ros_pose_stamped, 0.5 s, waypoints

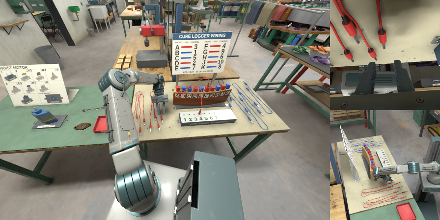R 87 -450 68, -26 63 -73, -93 -37 1, 28. Base. Head -77 47. Camera -58 71 680, 15 -66 -73, -97 -22 0
pose: {position: {x: 0.0871, y: -0.4502, z: 0.0684}, orientation: {x: -0.770, y: 0.522, z: 0.306, w: 0.200}}
gripper: {position: 0.0285}
base: {forward: 0.0000, left: 0.0000, turn_left: 0.000}
head: {pan: -1.344, tilt: 0.821}

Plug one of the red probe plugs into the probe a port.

pose: {position: {x: 0.0895, y: -0.4571, z: 0.0170}, orientation: {x: -0.768, y: 0.515, z: 0.318, w: 0.210}}
base: {forward: -0.0001, left: 0.0000, turn_left: 0.000}
